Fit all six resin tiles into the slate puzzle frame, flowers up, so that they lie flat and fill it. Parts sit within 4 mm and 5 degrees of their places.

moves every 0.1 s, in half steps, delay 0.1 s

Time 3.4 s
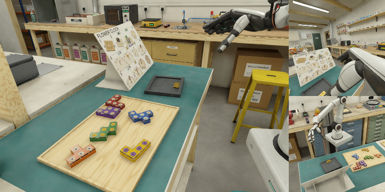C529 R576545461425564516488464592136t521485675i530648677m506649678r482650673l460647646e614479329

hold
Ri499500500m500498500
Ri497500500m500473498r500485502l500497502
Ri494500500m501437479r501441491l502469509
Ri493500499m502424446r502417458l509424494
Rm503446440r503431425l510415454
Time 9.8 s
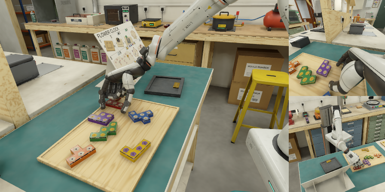C529 R469597411478582447407499537044t522522676i521611678m509562605r486557594l469556585e582488385

R492492479
R488492471500504500500
R487494470
R489500468500502500500
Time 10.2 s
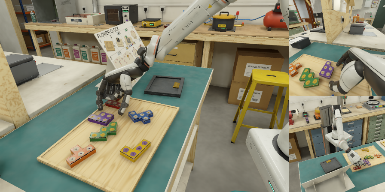C529 R467596406477582447408500540044t522522676i521611678m509562605r486557594l469556585e582487383

R490502473501502502500
R492502479501502502500
R495502484500502500500
R500502493500502500500
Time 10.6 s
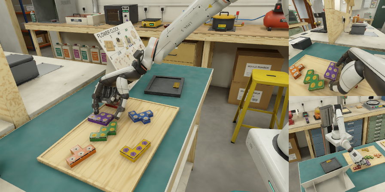C529 R464597401476582448409499541044t522522676i521611678m509562605r486557594l469556585e582486380

hold
hold
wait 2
Rt500507500i500495500
hold
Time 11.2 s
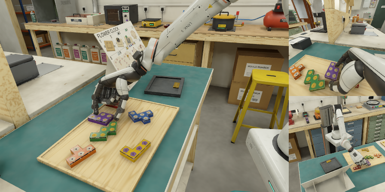C529 R464597401476582448409499541043t522522676i521611678m509562605r486557594l469556585e581486380

Ri500495500
Rt500504500i500495500
Rt500504500i500495500
Ri500495500
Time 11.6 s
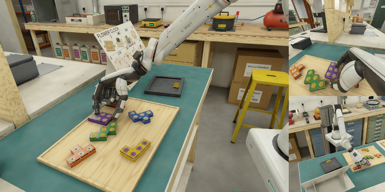C529 R464597401476582448409499541033t522529677i521605678m509562605r486557594l469556585e581486380

Rt500499500i500495500
Rt499500500i500499500
Rt501508499i501493499m500500499r500500498l501500498
R502498499t501516497i502486497m500500495r500500496l501500496
Rt501520496i502481496r500500496
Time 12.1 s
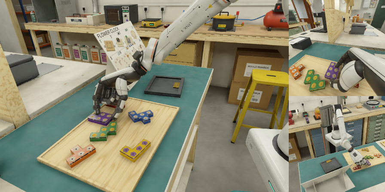C529 R464597401476582448409499541029t521531677i522602678m509562604r486557593l470556584e581486380

Ri502481496m500500495r500500496l501501496
R502488499501500502500t502519496i502480496m500500496r500500496l501501496
R502474499502500503500m500500496r500500496
R508460504504504505500m500500496r500501496l500501497
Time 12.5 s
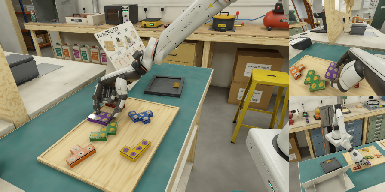C529 R464596401475582449409498541028t521532676i522601678m509562598r486557587l470557578e582486380

R516450515504508505500m500500496r500501496l500501497
R530452530502516503500m500500496r499501496l500501497
R543460547500528500500m500500496r499501497l500501497
R552472559500534497500
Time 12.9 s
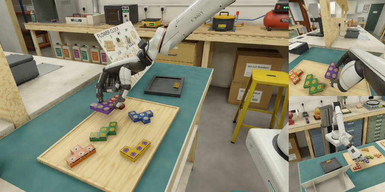C529 R468586406468582453413495550028t521532676i522601678m509562592r486558582l470558574e589482376

R555478563500536497500m500502498r500502498l500501498
R558484564499538498500
R558490564499538498500
R557492565500538497500m500501499r499502499
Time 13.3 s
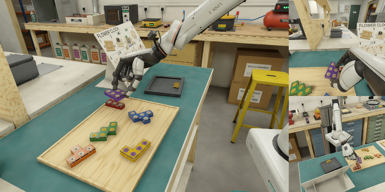C529 R480582420457582463431496572029t521532676i522601678m509564590r486559580l469559572e600478371

R555494563500538497500
R557496565499538498500
R555498563499538498500
R558502567500538497500
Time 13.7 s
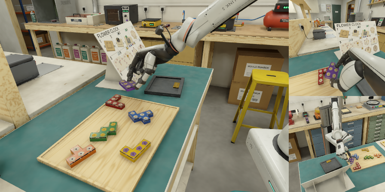C529 R491581435448582475454498589029t521532676i522601678m509564589r485561579l469559572e607476366

R557502565502538499500
R558506567500538500500
R557508565500538500500
R558512567500540500500
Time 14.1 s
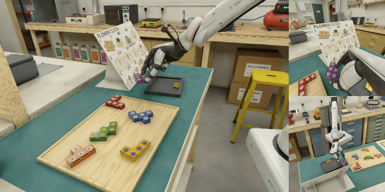C529 R503581450443581490480498598029t521532676i522601678m509564589r485561579l469559572e610475364

R555514566500540500500
R555516566500538500500
R553518563502536499500
R545522556502532499500
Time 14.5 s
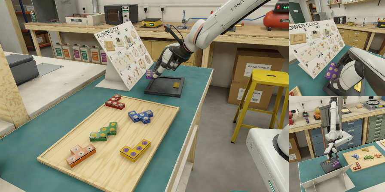C529 R515584465441581505508499600029t521532676i522601678m509564589r485561579l469559572e610475366

R538528547500526497500
R528528534499518496500
R518532521499512496500
R507526510499508496500
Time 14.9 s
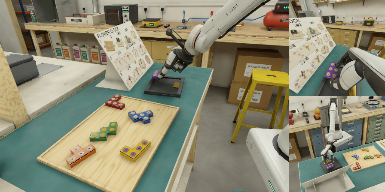C529 R522589475444581514525500597029t521532676i522601678m509564589r485561579l469559572e607476370

R502514503
hold
hold
hold
hold
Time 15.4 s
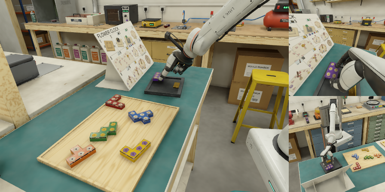C529 R523592476446582516527500596029t521532676i522601678m509564589r485561579l469559572e605477373

hold
R499498498
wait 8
R503506498502502503500
R504512495504502505500
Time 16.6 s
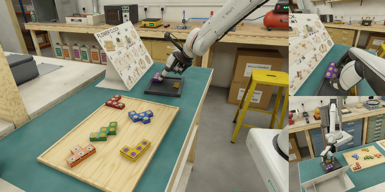C529 R522592476446582516527500596029t521532676i522601678m509564589r485561579l469559572e604477373

R501512494
R500508497
R502506499
R502506499
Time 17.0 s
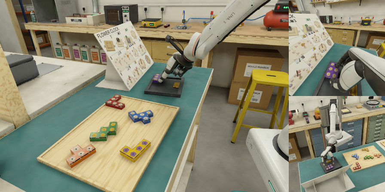C529 R522595475444581517528499596029t521532676i522601678m509564589r485561579l469559572e604478374

R498506501
R497506502
R500504503
R501502502
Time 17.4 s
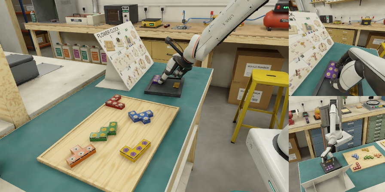C529 R522597476444581517528499596029t521532676i522601678m509564589r485561579l469559572e602478375

R500502500
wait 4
Rt501510498i501490498
Rt499500500i500499500
Rt500499500i500501500
Rt500499500i500502500
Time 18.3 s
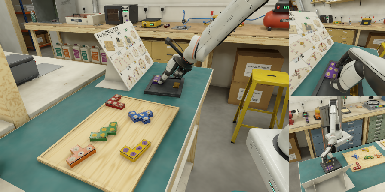C529 R522597476444581517528499596031t521531676i522602678m509564589r485561579l469559572e602478375

Rt500498500i500502500
Rt500497500i500502500
Rt500495500i500504500m500498506r500498505l501498504
Rt500494500m500497510l500498504
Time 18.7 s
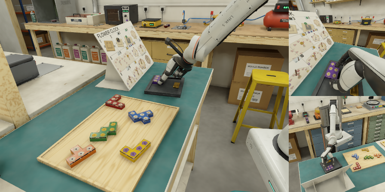C529 R522597476444581517528499596035t522529676i522604678m509564589r485561580l469559572e602478375

Rm500497511r501496506l501497508
Rt500499500m500500509r500499507l500499505
R502496499m500501506r500499506l501500505
R502490499m500501504r500501505l501500502
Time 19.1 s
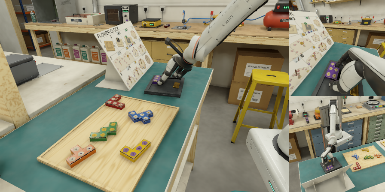C529 R522597476444581517528499596039t522524676i522607678m509561602r486557589l469556580e602478375

R500482500t500501500r500500503l501500502
R499476498r500500503l500500502
R500480497l500500502
Rl500499502
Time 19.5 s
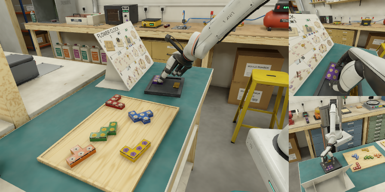C529 R522593476444581517528499596039t522525676i522608678m509562605r486557593l469556583e604478374

R500498500l501499501
hold
hold
hold
R501480494502500503500t500497500i500504500
